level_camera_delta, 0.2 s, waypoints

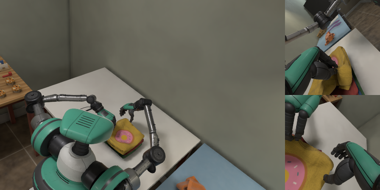R 83 1062 1084, 0 100 0, -79 0 62, 63, tips 15 8 124, 21 86 125, 4 86 125, -12 86 122, -28 88 109. L -16 1066 957, 31 94 -10, -75 31 58, 0, tips 15 -40 125, 22 -52 126, 4 -51 126, -12 -47 121, -28 -49 109. Base. Camera 1197, 11 61 78, 98 -18 0

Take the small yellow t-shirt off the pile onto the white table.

R498498501500500500499t500501500i500501500m501500499r500500500l500499500 Lt506458475i496526487m501511494r500500500l500500500 B500500500
